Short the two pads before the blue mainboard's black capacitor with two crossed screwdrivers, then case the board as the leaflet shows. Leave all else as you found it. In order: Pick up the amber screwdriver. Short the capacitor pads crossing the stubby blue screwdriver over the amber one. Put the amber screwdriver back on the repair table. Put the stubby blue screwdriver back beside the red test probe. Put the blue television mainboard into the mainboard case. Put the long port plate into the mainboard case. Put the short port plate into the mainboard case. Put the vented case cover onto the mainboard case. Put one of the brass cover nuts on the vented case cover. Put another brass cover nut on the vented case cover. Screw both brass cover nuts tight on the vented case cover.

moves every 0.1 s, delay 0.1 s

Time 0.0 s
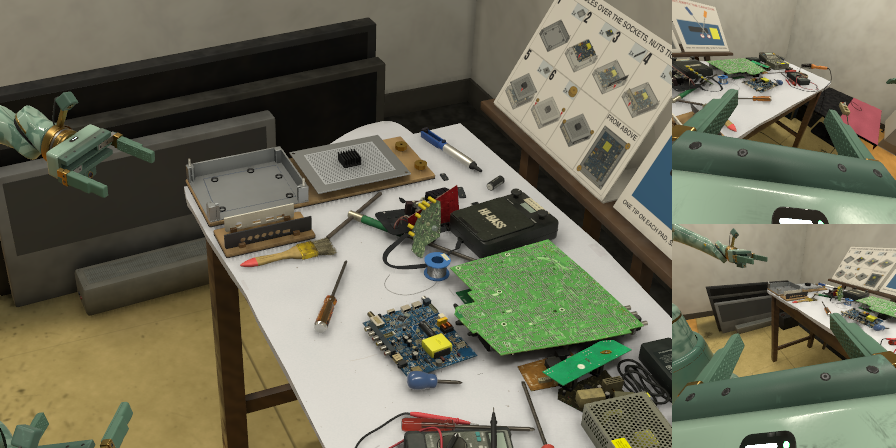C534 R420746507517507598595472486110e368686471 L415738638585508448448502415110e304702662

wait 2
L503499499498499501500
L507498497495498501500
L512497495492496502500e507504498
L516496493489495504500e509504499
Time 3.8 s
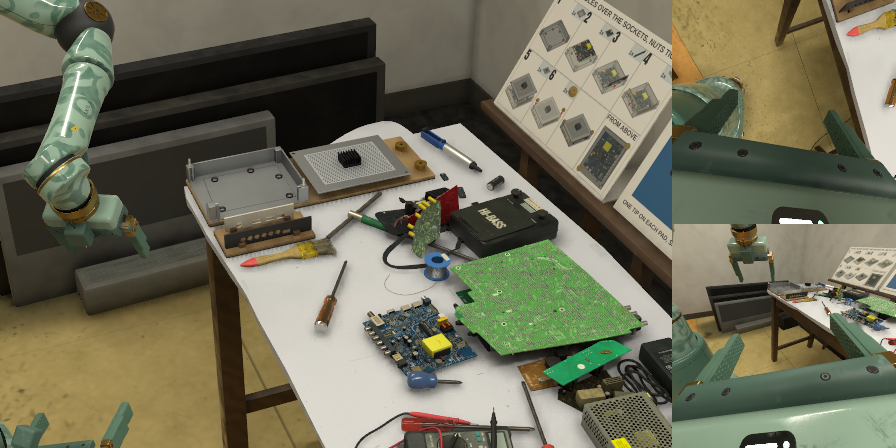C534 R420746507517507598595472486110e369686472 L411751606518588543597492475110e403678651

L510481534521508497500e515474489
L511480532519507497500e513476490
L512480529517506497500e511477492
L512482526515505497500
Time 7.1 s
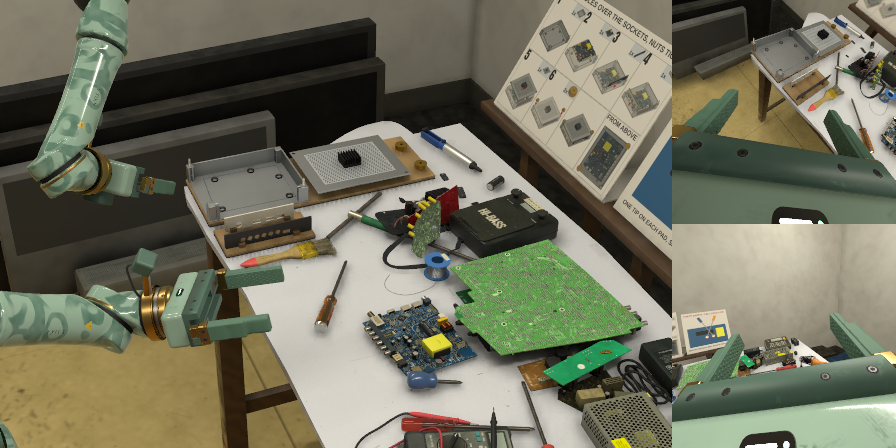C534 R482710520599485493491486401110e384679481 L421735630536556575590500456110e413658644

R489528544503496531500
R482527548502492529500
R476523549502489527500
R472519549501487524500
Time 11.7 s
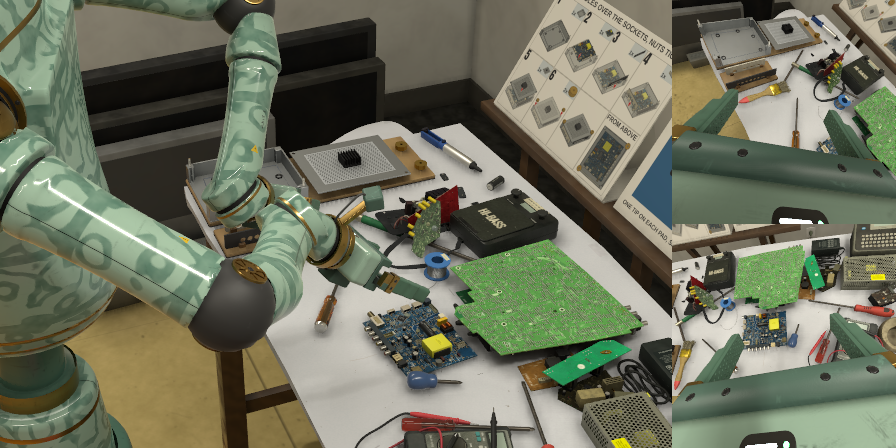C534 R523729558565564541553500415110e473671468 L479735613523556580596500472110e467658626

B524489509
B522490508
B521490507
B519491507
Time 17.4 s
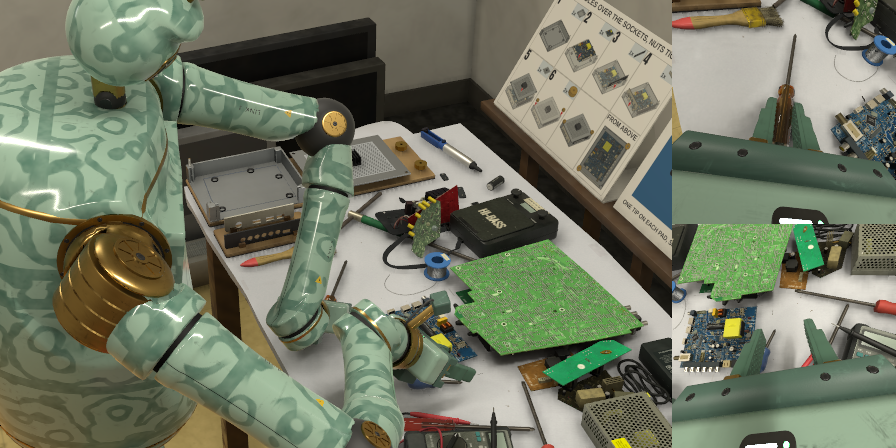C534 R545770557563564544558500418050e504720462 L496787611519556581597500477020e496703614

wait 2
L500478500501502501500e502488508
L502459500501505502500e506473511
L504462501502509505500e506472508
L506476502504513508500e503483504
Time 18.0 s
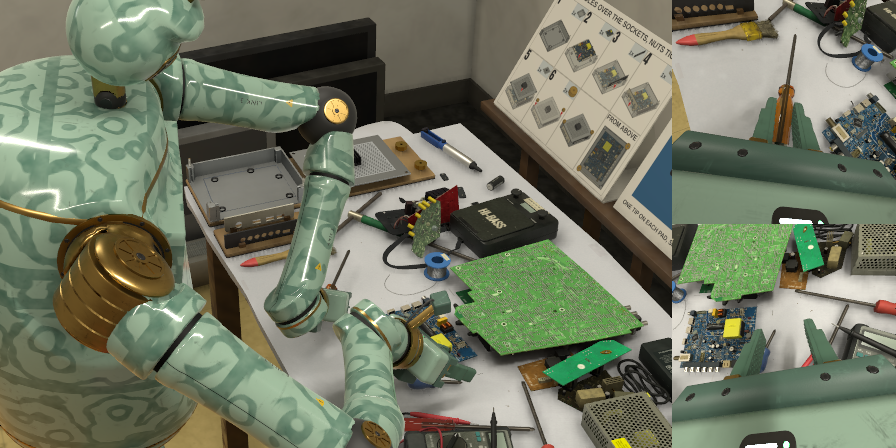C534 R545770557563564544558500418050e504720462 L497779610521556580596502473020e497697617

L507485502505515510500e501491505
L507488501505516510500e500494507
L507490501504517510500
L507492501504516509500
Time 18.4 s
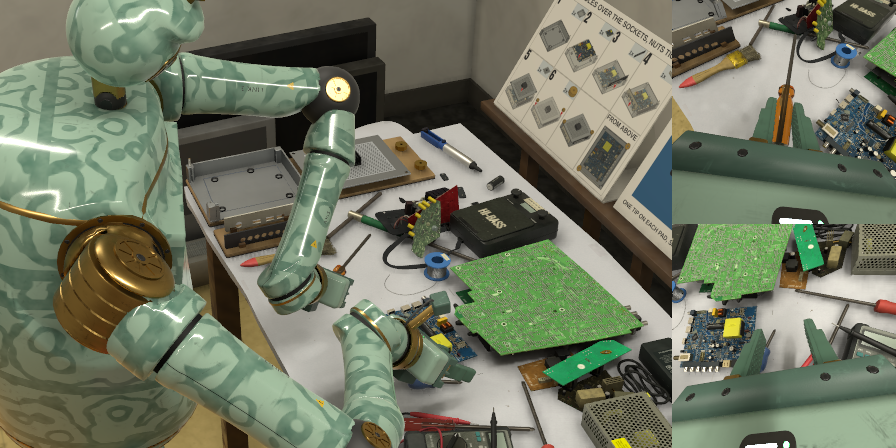C534 R545770557563564544558500418050e505720461 L500771611530555578587517454020e498692620

L507493501504516509500
L507493501504516509500
L506494501504516509500
L506494501504516509500
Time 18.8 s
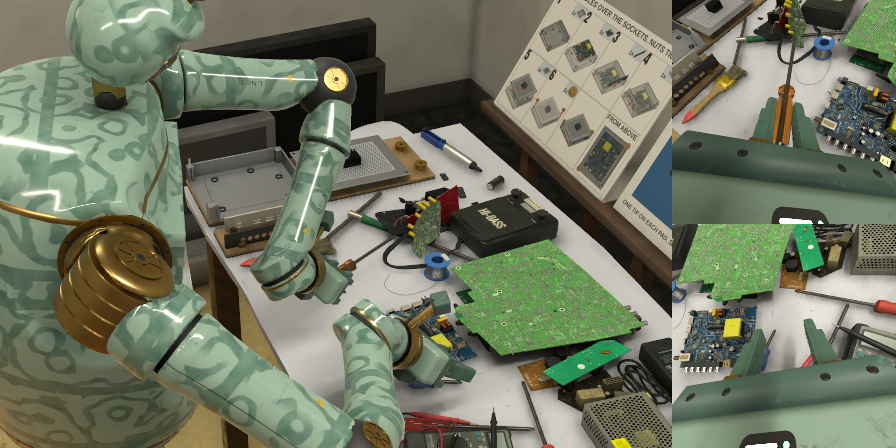C534 R545770557563564544558500418050e505720461 L503768611541556572570531436020e497691625

L506494501504516510500
R499500501500501500500 L507494501504516510500e489503523
R494502505502507501500 L506494500504516509500
R489505509504514501500 L506494500504517509500
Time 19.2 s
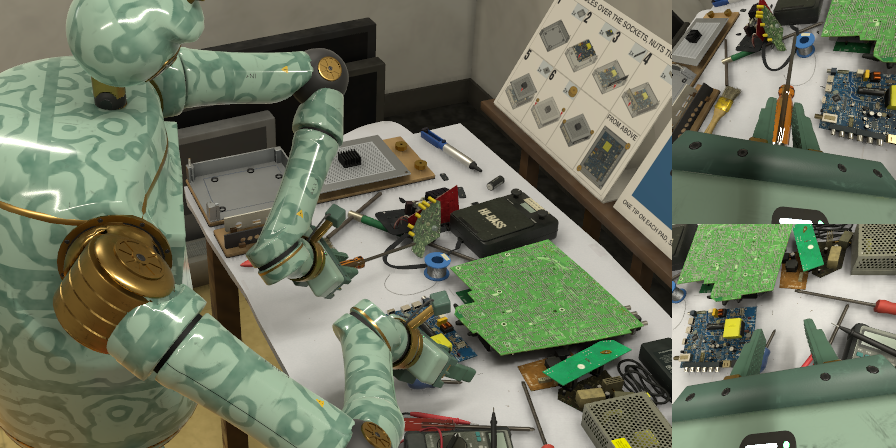C534 R545770557563564544557500418050e504720462 L506765612548559565548544424020e493691634

R486506510504518501500 L506494501504517509500
R486506511504518501500 L506494501504516509500
R486506511504518502500 L506494500504516510500
R485506510505518502500 L506494500504516510500
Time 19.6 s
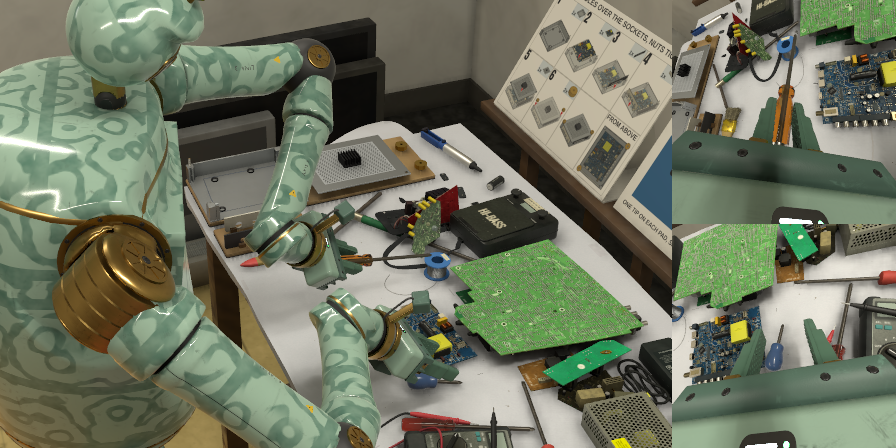C534 R540773561570563533537506407050e499730471 L508763612555562556522554418020e489690642

R485506510505518501500 L505494500504516510500e486497519
R486505510504517501500 L505494500504516510500e483499522
R491503506502511501500 L505494500504517509500e482500522
R496501502 L505494500504517509500e484496519
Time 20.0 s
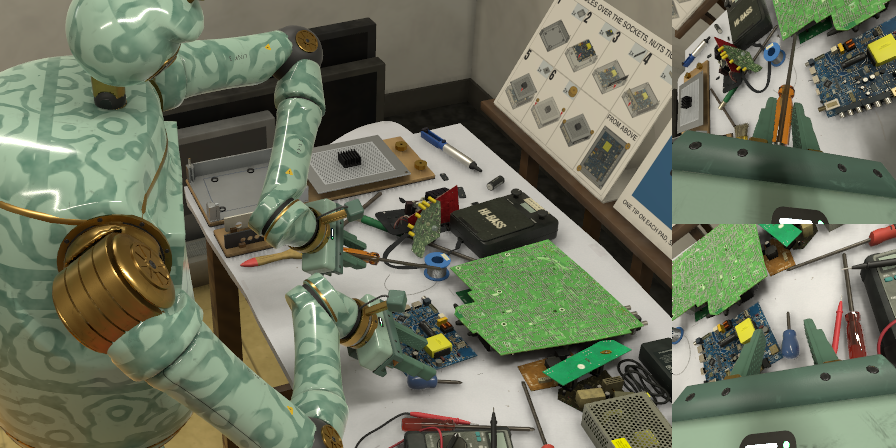C534 R534775565575564518512514402050e489739483 L511761612557568546494560420020e483688650

L505494500504516510500
L505494500504516510500
L504495500503517510500
L504494500503517510500
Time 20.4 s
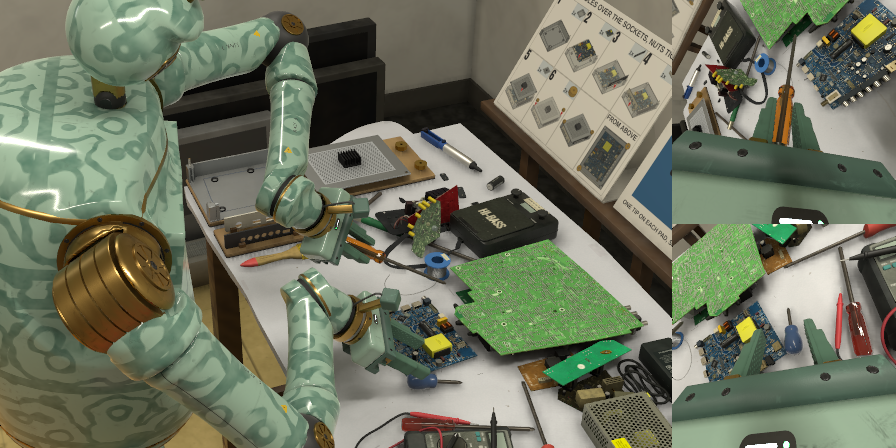C534 R533776566575564515508514401050e488740485 L513759612557574537467561428020e478685656

L504494500504516509500
L504494500504516509500e487496511
L504494501504516510500e486498511
L504494501504516510500e491491507
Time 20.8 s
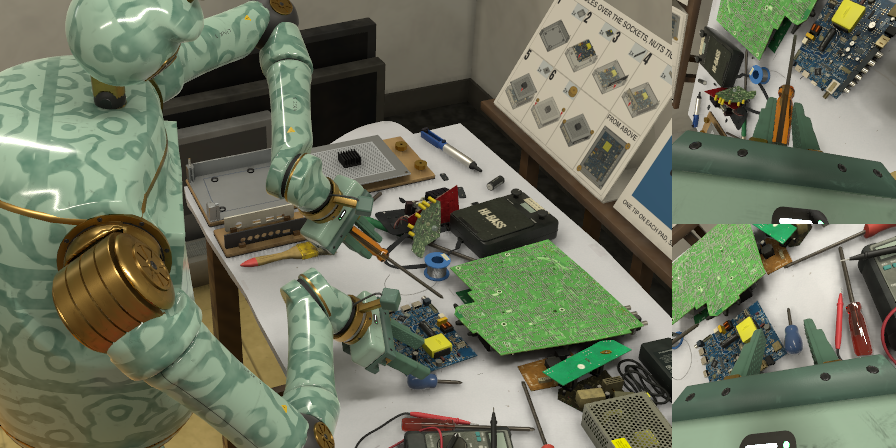C534 R533776566575564515508514401050e488740485 L515756612554580527442558443020e473680661

L504494500504516510500
L504494500504516510500
L504494501504517509500
L504494501504517509500
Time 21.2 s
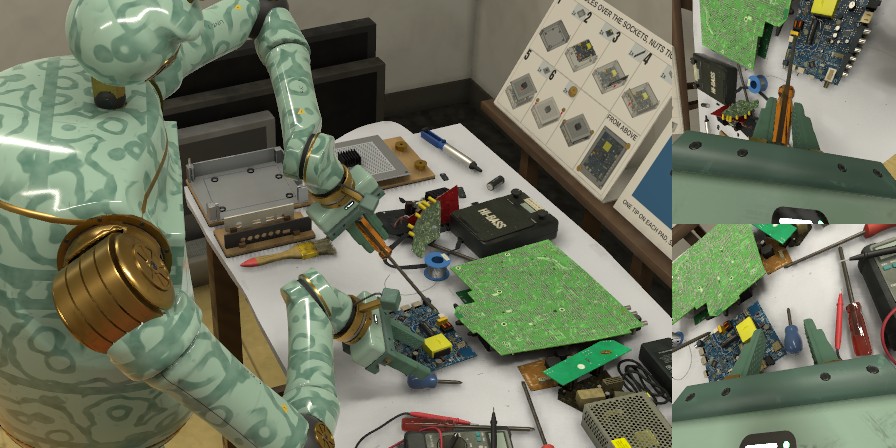C534 R533776566575564515508514401050e488740485 L517754612546586520423551462020e470675663

L503494501504516510500
L503494500504515509500
L502496500502509506500
hold
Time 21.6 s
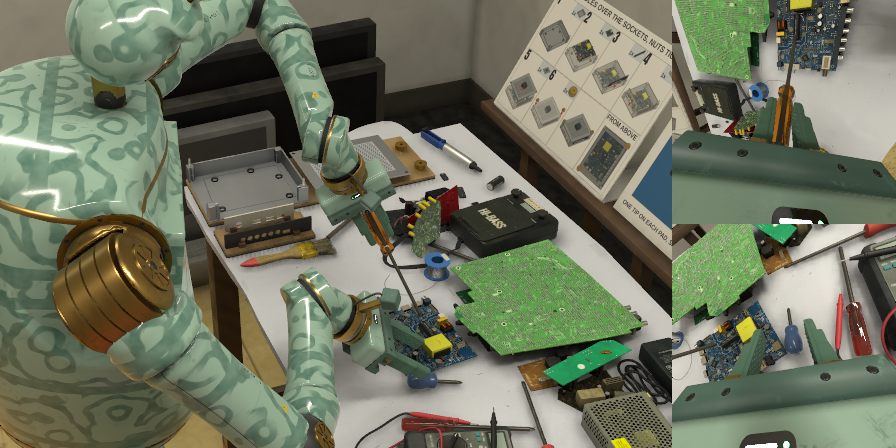C534 R533776566575564515508514401050e488740485 L519752613538591515410541485020e469671664

hold
hold
R499514499500501499490
R499528499
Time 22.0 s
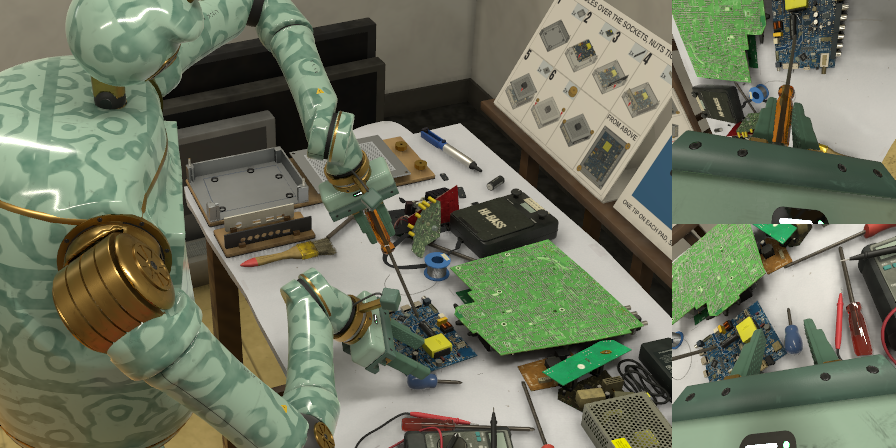C534 R533776566575564515508514401050e488740485 L519752613537592514409539487020e469671664

R499526500
R499516500
R499508500
hold
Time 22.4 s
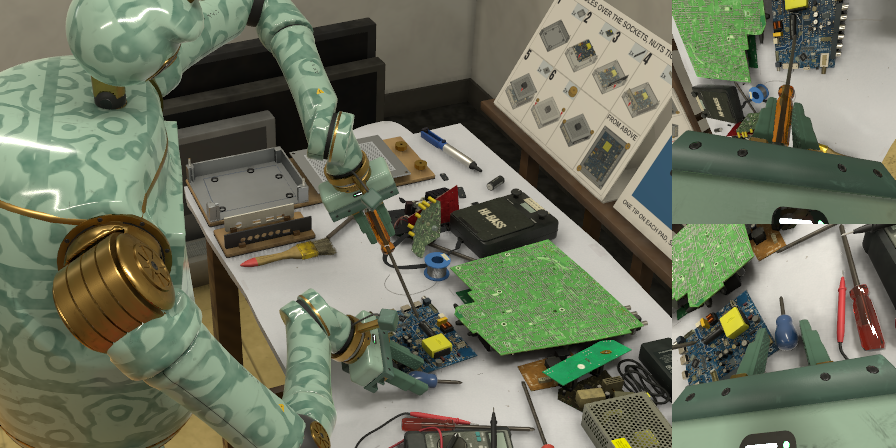C534 R533785566576563515508514401040e487741486 L519752613537592514409539487020e469671664

hold
R500501499500500500483
hold
hold
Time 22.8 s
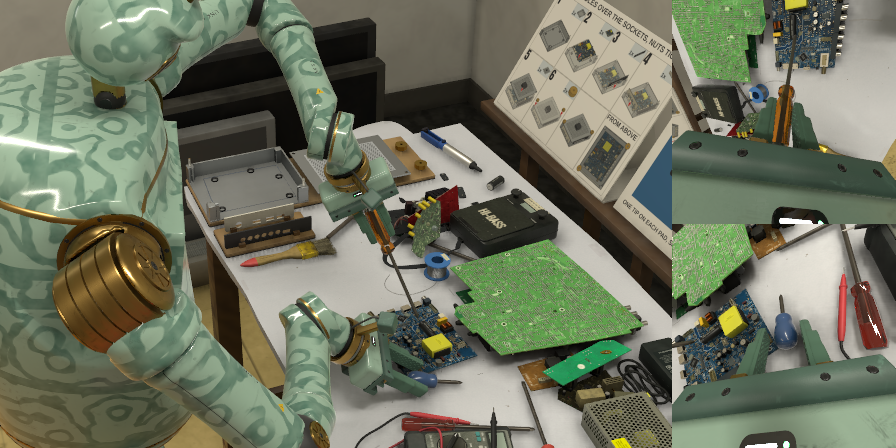C534 R532786566576563515508514401028e486741486 L519752613537592514409539487020e469671664

hold
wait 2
R499480501501500502500
R499463503502499505500
R498465506505499509500
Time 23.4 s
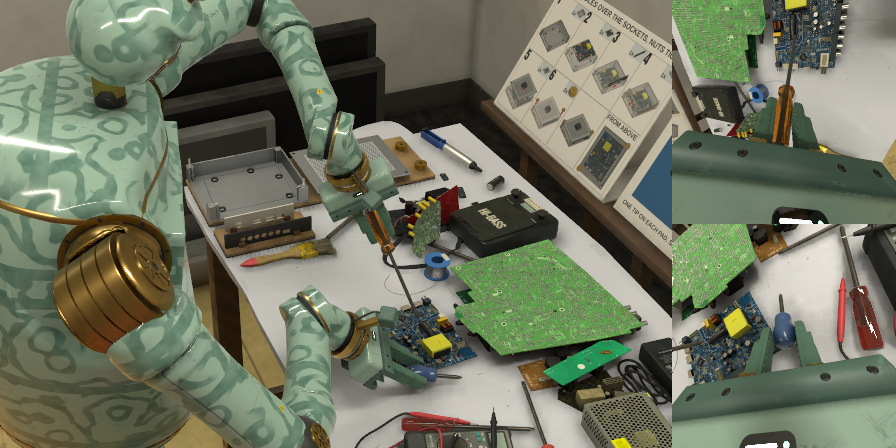C534 R532781566575564516508516402028e487741485 L519752613537592514409539487020e469671664

R497479509508499513500
R496488512510499515500
R496492512510498515500
R495494512510498515500e508494498
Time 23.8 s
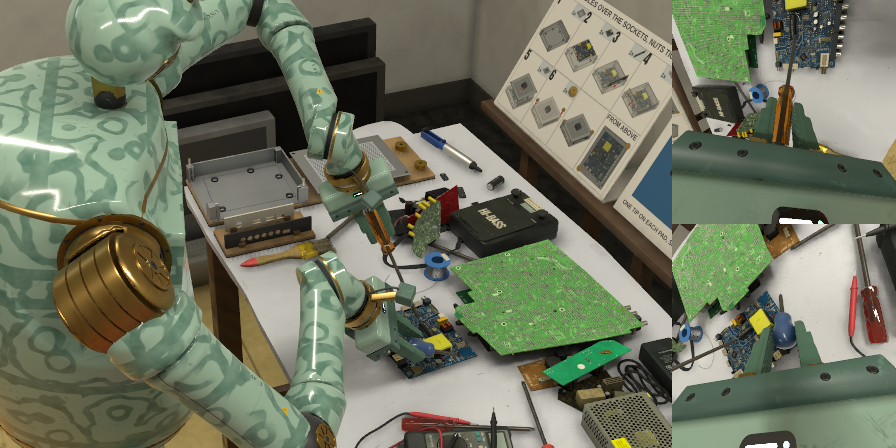C534 R531773570561575525505528404028e489740485 L519752613537592514409539487020e469671664

R495495511510499516500
R496496511510499516500
R495496511510498515500
R495495511510498515500
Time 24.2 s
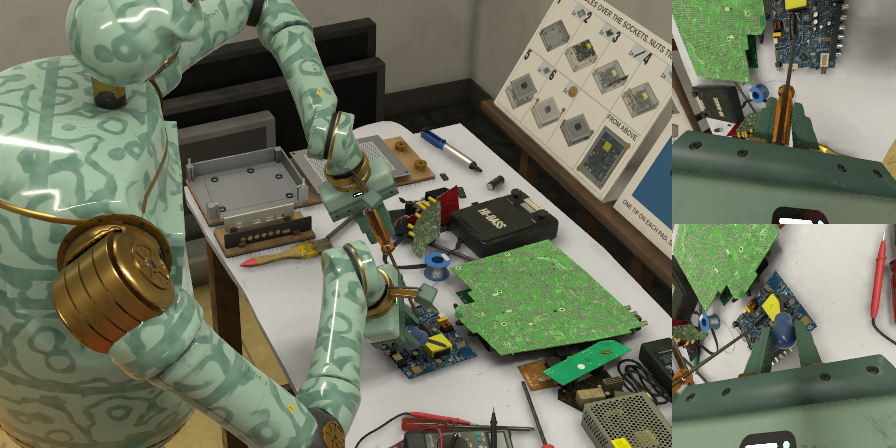C534 R529771575542582538499542409028e491738485 L519752613537592514409539487020e469671664

R495494511510498516500 L500499499
R495494512510499516500 L501500496
R495494512511499515500 L503502493
R495496511511498515500 L504503492
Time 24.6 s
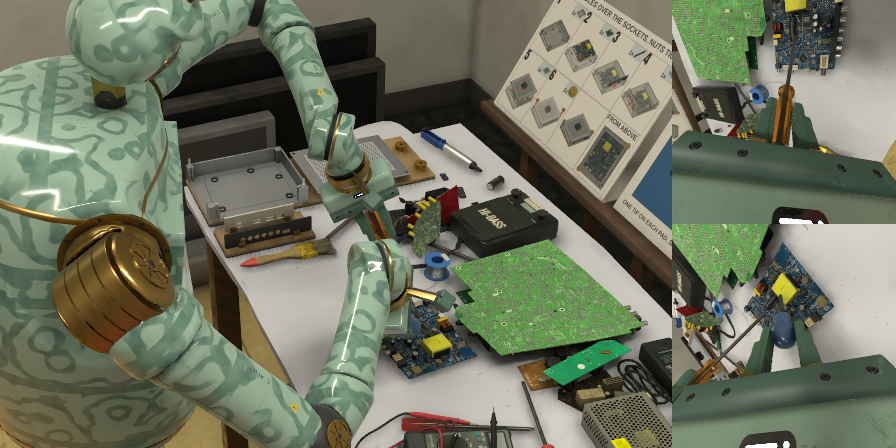C534 R527769581522583551489554417028e493736485 L519752612537592514409539487020e470671663

R496499510510498515500 L504503492500501500500
R497507507507499510500 L504502492
R498515504504500505500 L504502492
R498512502502500502500 L502501495
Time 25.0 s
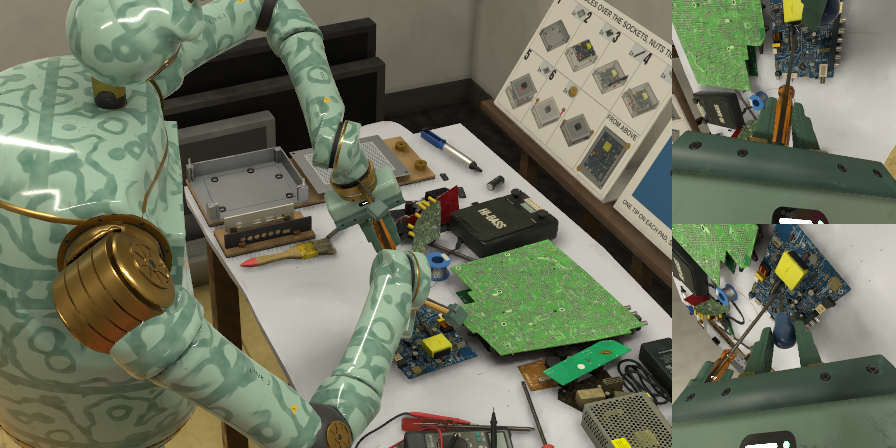C534 R526771584506579561480561423028e493736485 L521753608537592514408538488020e474671661

R499504500500500501500
hold
hold
R500503501 L499502498
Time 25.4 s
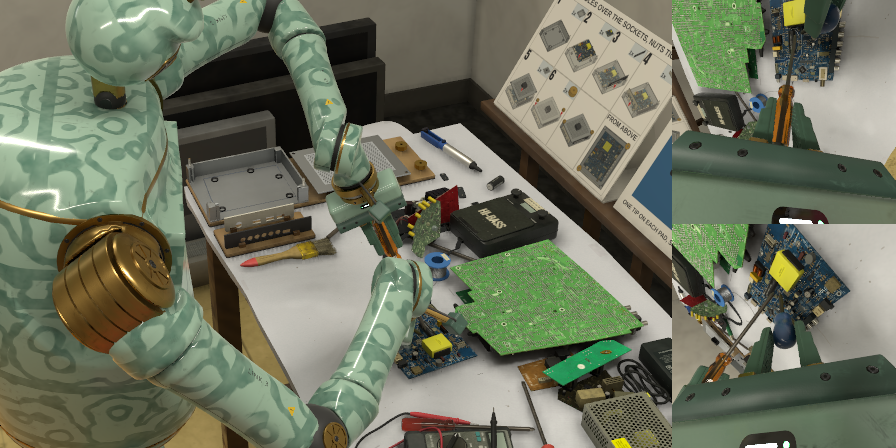C534 R525773584505579562479561424028e492737485 L522754608537592514409539488020e475671660

R501506502 L499504497501500500500
R502506502 L499505498
R502504501500500499500 L499504498501499499500
R501503501 L499503498
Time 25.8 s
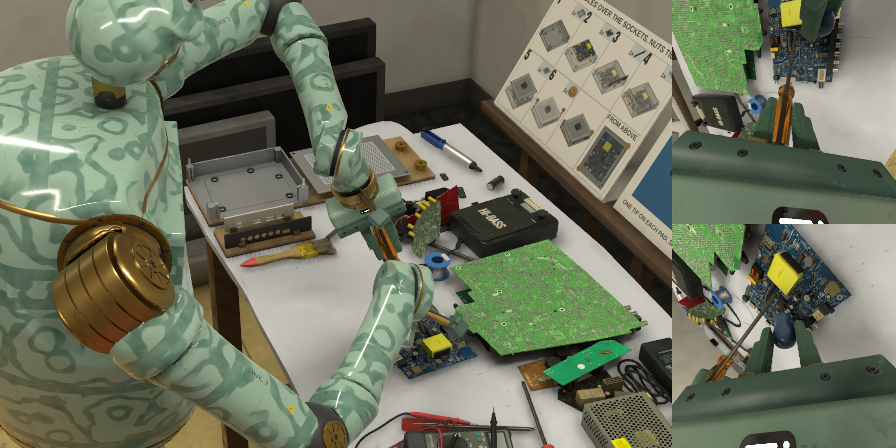C534 R526775585505579562479561424028e492737486 L521756607537592515409539488020e476672659

R500502501 L499503498500500500500
R501501500 L499503499
R501501500 L500503499
R500501500 L500503499
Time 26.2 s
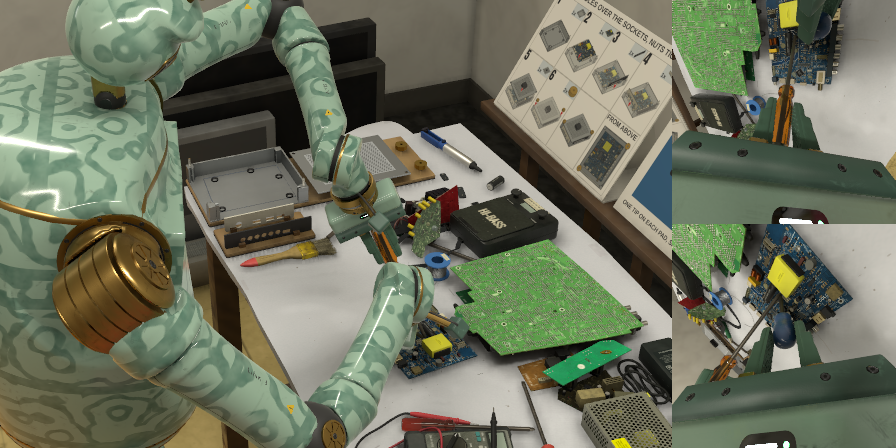C534 R527776586506578562480562424028e492737487 L521757606537591515409539488020e477673658

L500502498
hold
L499501499
L499501499
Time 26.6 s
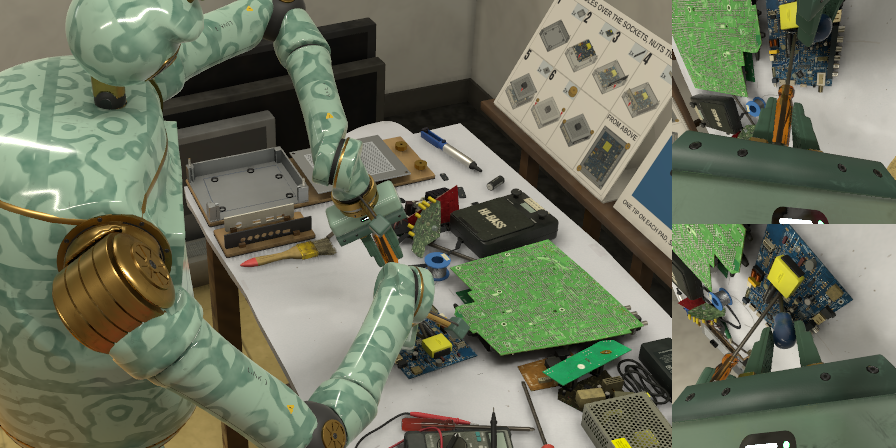C534 R527776586506578562480562424028e492737487 L522758606538591516409540488020e478674657

hold
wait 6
L499500500
L498501500
L498501500500500500500
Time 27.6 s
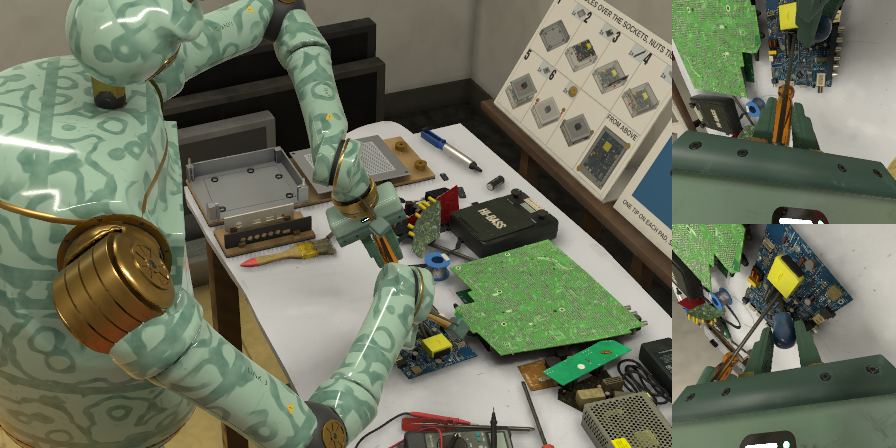C534 R527776586506578562480562424028e492737487 L522758606538591515409540488020e478674657

L498501500
L498501500
R500500500 L497501500500500500500
hold
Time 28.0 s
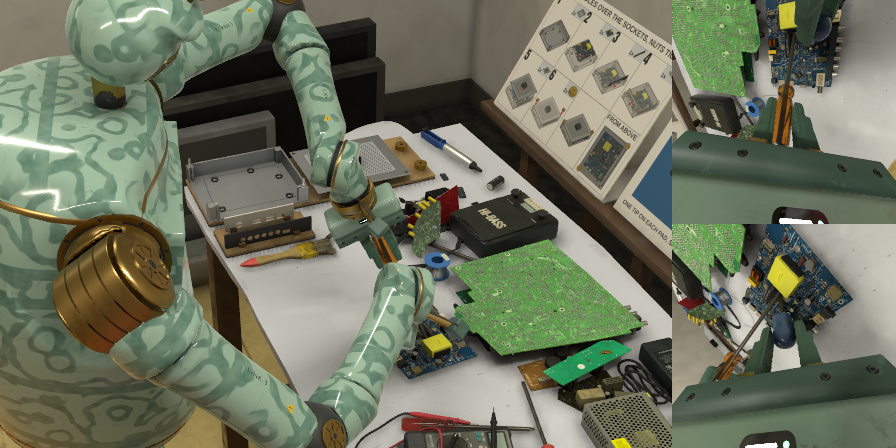C534 R527776586506578562480562424028e492737487 L521759606539591516410541487020e477675657

L498501500
L498500500499501501500
hold
hold
